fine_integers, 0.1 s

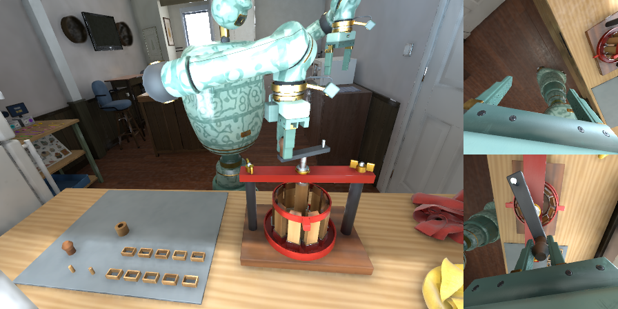R 556 -214 316, -2 -2 -100, 88 -47 0, 26. L 399 256 427, 0 0 -100, 0 -100 0, 110. Base. Camera 840 -555 543, -73 49 -47, 59 80 -9
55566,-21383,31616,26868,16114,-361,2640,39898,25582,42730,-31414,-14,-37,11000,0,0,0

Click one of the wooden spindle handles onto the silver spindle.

55544,-21414,31957,26870,16115,-368,4241,39846,25570,42726,-31414,-13,-43,11000,-12,-10,-3
